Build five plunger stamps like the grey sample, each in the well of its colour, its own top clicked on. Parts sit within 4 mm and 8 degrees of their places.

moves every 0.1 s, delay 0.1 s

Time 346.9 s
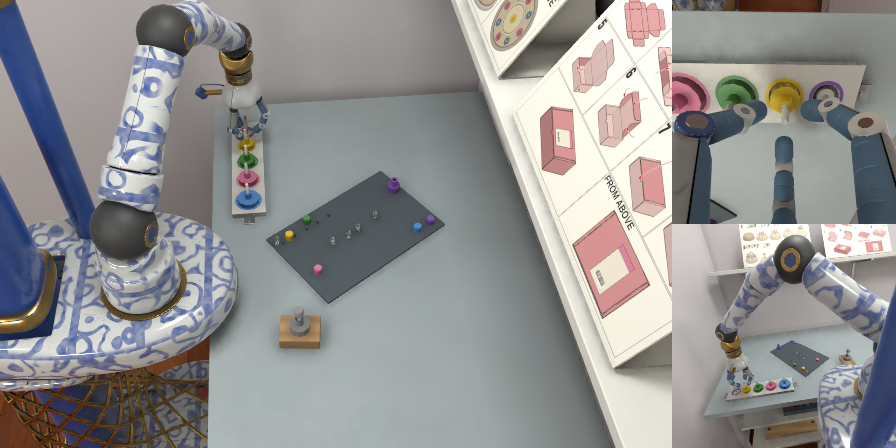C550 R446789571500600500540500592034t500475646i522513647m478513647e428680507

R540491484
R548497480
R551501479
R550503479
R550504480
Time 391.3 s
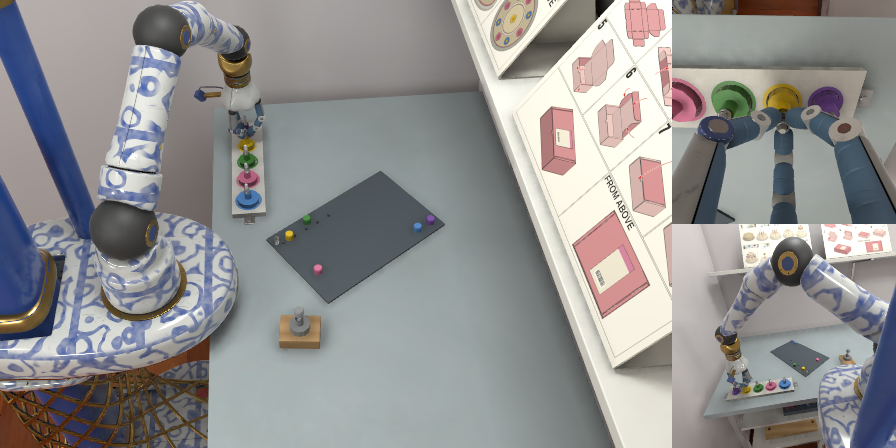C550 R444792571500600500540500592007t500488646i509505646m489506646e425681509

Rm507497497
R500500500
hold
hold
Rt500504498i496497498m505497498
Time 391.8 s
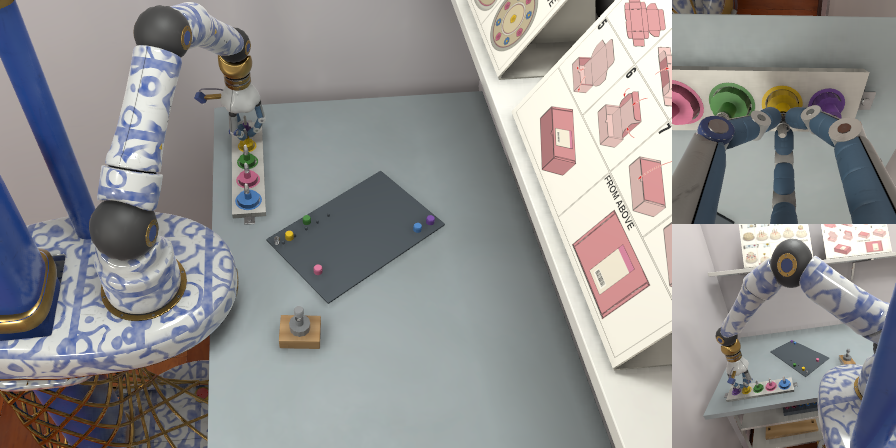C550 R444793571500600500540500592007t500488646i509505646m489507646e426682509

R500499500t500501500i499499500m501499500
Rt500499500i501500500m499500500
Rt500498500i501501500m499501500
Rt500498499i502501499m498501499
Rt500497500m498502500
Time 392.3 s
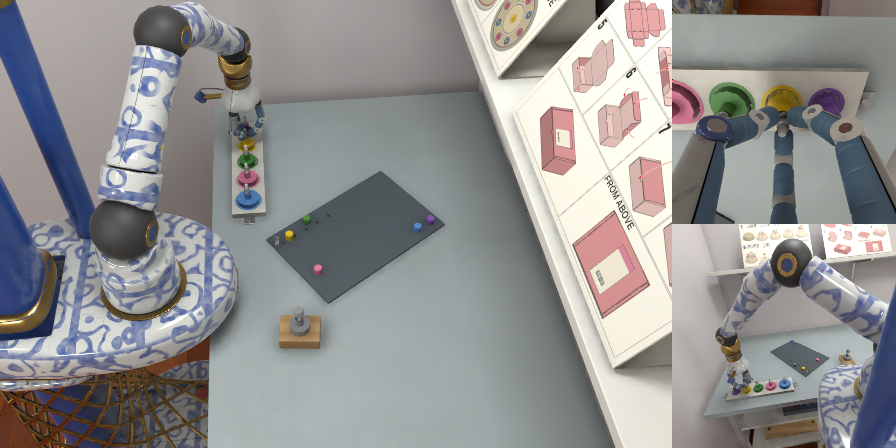C550 R444793571500600500540500592011t500487646i511506647m487507647e426682509

Rt500493500i507504500m494503500
Rt500492500i509505500m494504500
Rm495503500
hold
R500497499
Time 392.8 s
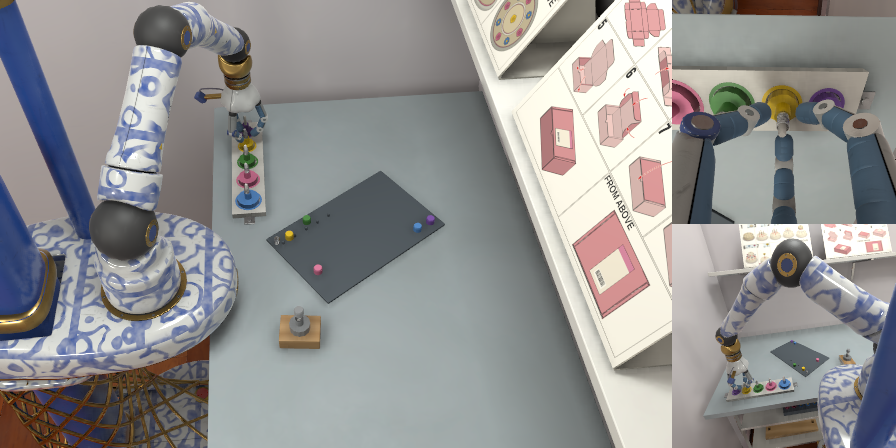C550 R444793571500600500540500592028t500478646i519511646m481511646e426682509

R500491499500501500500
R501483496500502500500
R503475489500504500500
R507473479500508500500
R511478466500512500500e495476476
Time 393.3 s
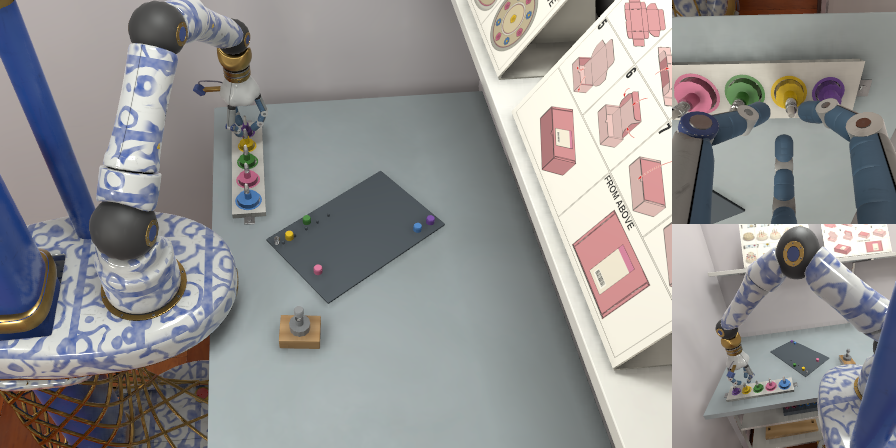C550 R445785568500600500544500590029t500478646i520511646m480511646e425678505

R513487457500516500500
R514496452499518500500
R515503449499519500500
R516508449499519500500
R516511449499519500500
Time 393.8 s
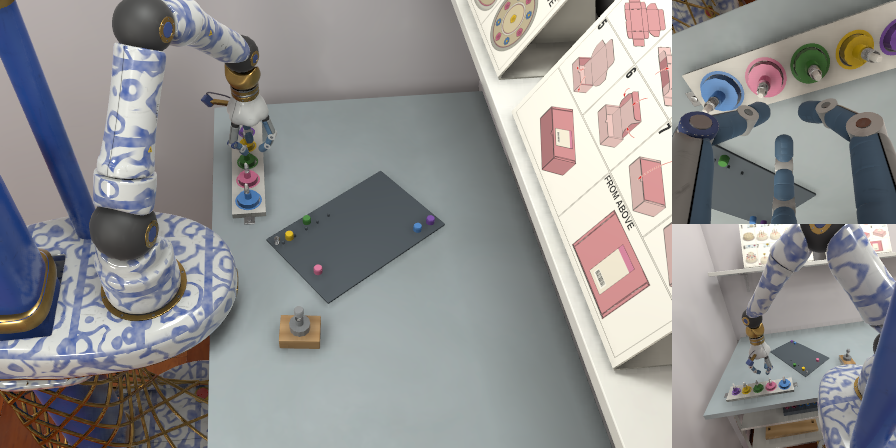C550 R453782544500600501570499572029t500478646i520511646m480511646e424666492

R515513449499519500500
R515514449500519500500
R515514449500519500500
R515514450499518500500
R515515452499518500500
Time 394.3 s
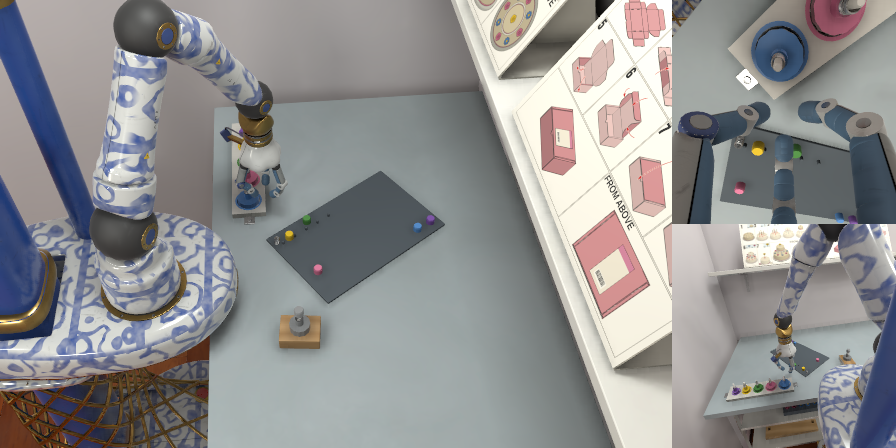C550 R461789517500600501590499543029t500478646i520511646m480511646e427661483

R514514456499516500500
R511512462499514500500
R508510472500510500500
R505508482500506500500
R503505491499504500500
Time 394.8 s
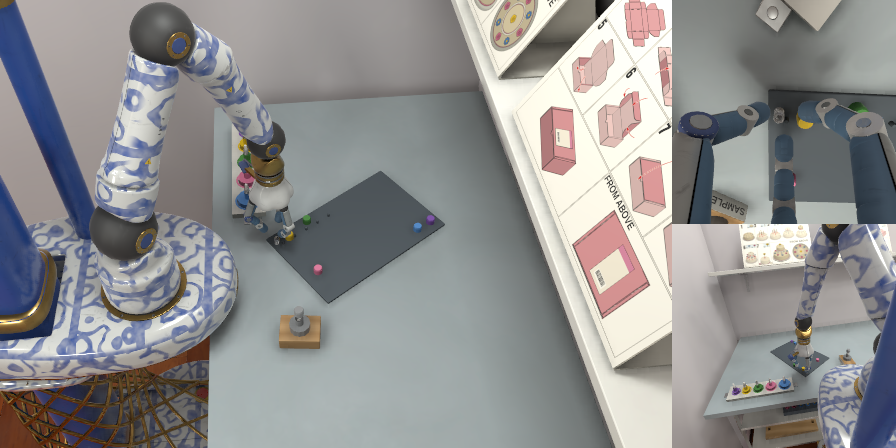C550 R467796498500600501598500520029t500478646i520511646m480511646e434661478

R501502496
hold
hold
hold
R500506500t500504500i496498500m504498500
R500513500
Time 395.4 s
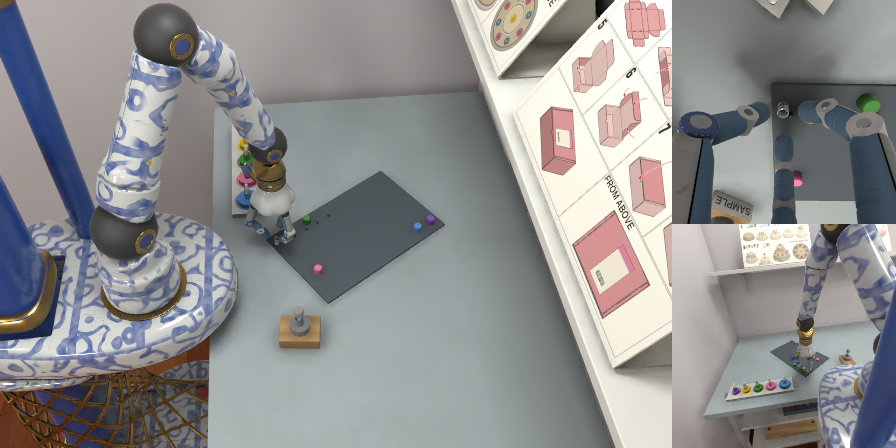C550 R468797496500600500598500517029t500478646i520511646m480511646e436662478

R500514500m504498500
R499510500t500504501i496498500m504497500
Ri496498500m504497500
R500501499t500504500i496498500m504497500
Rt500505500i496498500m505498500
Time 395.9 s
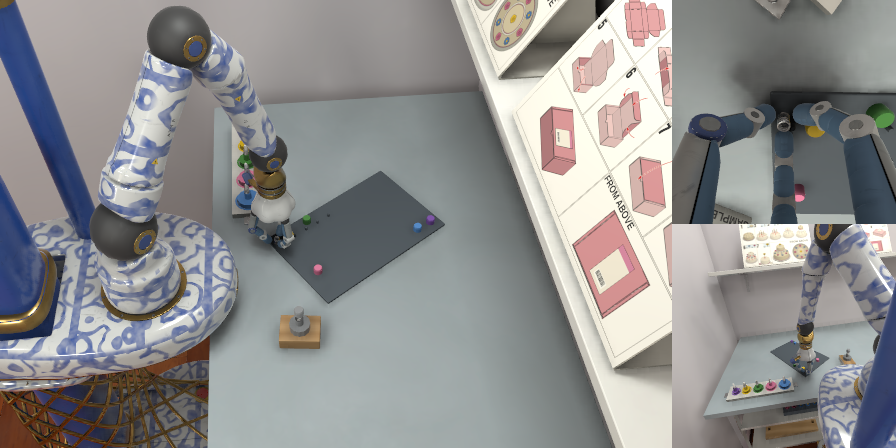C550 R468802496500600499598500517018t500483647i515509646m486508647e440665481

R500500500t500505500i496498500m505498500
Rt500505500i496498500m504498500
Rt500501499i498499499m502498499
Rt500504497i494496496m506496496
Rt500506496i492495495m509495494
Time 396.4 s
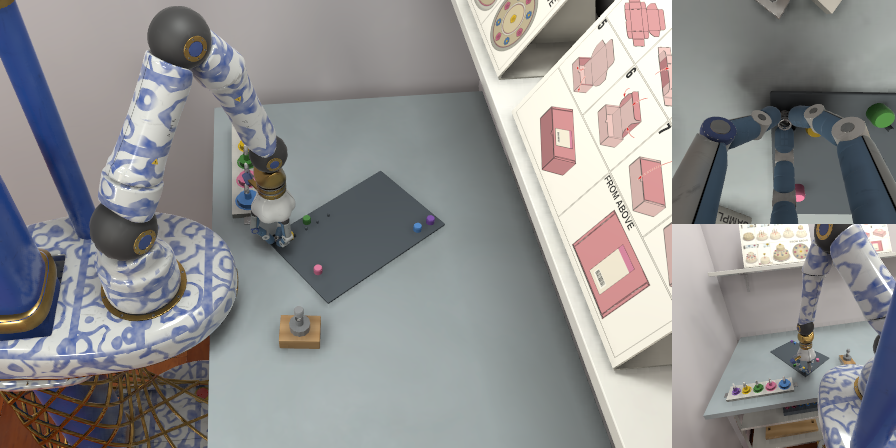C550 R468802496500600500598500517009t500488647i511507647m489506647e440665481

R500499501m508496495
R499495504500499500500i493496496
R497491509500497500500
R494487521500493500500
R492484535501489500500e479496508
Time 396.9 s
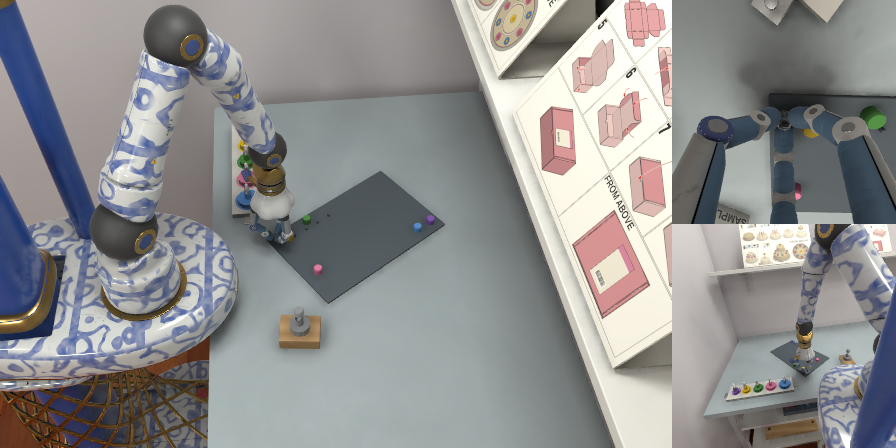C550 R467800498500600500598500519007t500488646i511506646m491505646e438664481

R488484545500485500500e479499511
R486484551500483500500e482501512
R486485553500483500500
R486487554500483500500
R486488554501483500500i494495496
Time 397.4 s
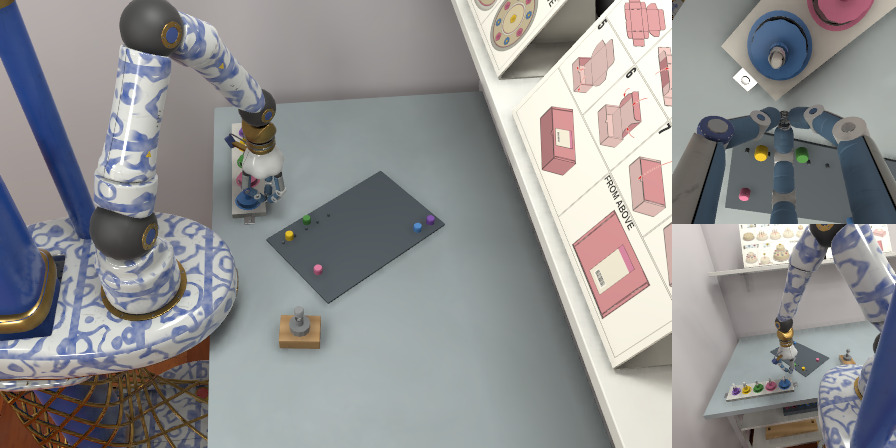C550 R461792521500600499590500545007t500488646i511507646m491505646e428664487

R486488554501483501500
R485489553501483501500
R485490554501483500500
R485490554501483500500m506497497
R486491554501482500500
